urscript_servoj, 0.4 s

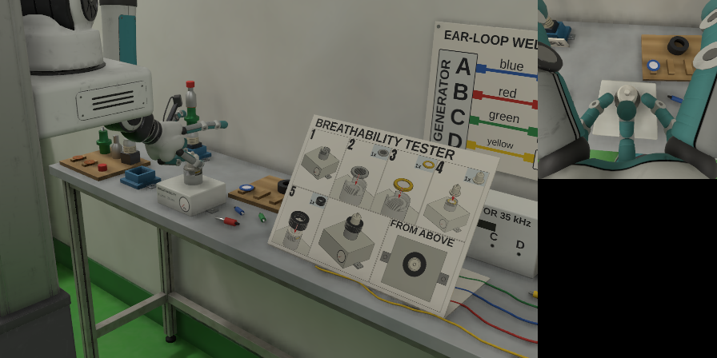R joints -40 60 129 -150 62 -30, 489 214 124, 80 9 -59, -41 -64 -65, 98, tips 0 -119 127, 110 -36 130, 18 25 146, 12 -18 94, -29 -10 147. Torso joints 871. Camera -411 -922 624, 67 65 -36, 70 -72 0
servoj([-0.6976, 1.0551, 2.2589, -2.6121, 1.0862, -0.5188])
rq_move(97)
set_thumb([0.000, -0.119, 0.127])
set_index([0.110, -0.036, 0.130])
set_middle([0.018, 0.025, 0.146])
set_ring([0.012, -0.018, 0.094])
set_little([-0.029, -0.010, 0.147])
set_torso([0.871])

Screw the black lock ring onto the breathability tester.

servoj([-0.7366, 0.9270, 2.3758, -2.5727, 1.0734, -0.5192])
rq_move(98)
set_index([0.111, -0.036, 0.129])
set_middle([0.018, 0.025, 0.147])
set_ring([0.012, -0.017, 0.094])
